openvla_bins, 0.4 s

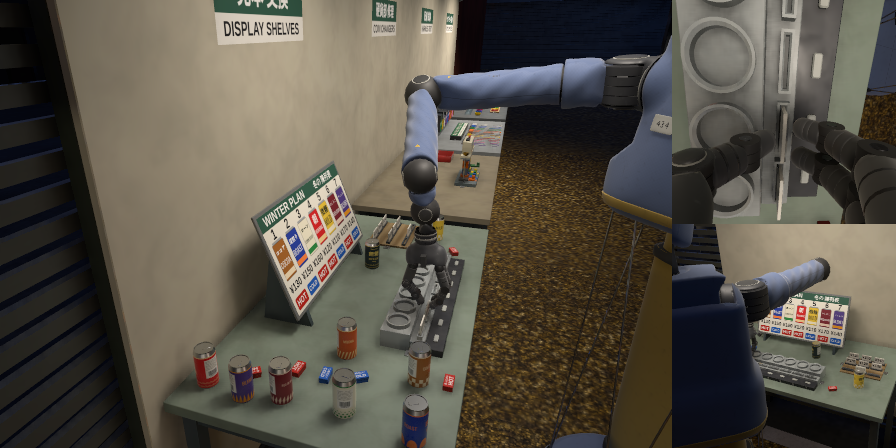R 258 211 1324, 9 93 35, 94 4 -35, 15, tips 0 -20 176, 15 18 178, -15 18 178. Base. Camera 797, -1 -92 -38

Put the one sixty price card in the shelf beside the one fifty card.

121 82 186 129 127 130 26 128 128 128 128 128 128 128 128 128 128 128 128
